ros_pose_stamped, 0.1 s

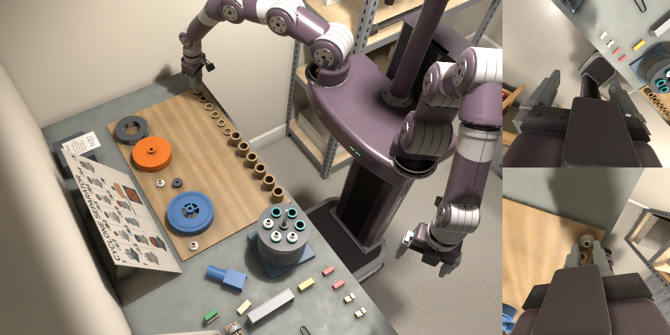R 304 -631 64, 0 0 -100, -88 -48 0, 27. L 233 409 321, 0 1 -100, 53 -85 0, 94. Base. Camera 806 540 1313, -31 -47 -82, -85 53 1
right_pose: {position: {x: 0.3038, y: -0.6309, z: 0.0640}, orientation: {x: 0.860, y: -0.511, z: 0.002, w: 0.000}}
right_gripper: {position: 0.0265}
left_pose: {position: {x: 0.2334, y: 0.4094, z: 0.3210}, orientation: {x: -0.961, y: -0.275, z: -0.003, w: 0.003}}
left_gripper: {position: 0.0940}
base: {forward: 0.0000, left: 0.0000, turn_left: 0.000}

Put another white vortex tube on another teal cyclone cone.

right_pose: {position: {x: 0.3034, y: -0.6312, z: 0.0426}, orientation: {x: 0.860, y: -0.511, z: 0.003, w: 0.001}}
left_pose: {position: {x: 0.2335, y: 0.4092, z: 0.3211}, orientation: {x: -0.961, y: -0.275, z: -0.002, w: 0.002}}
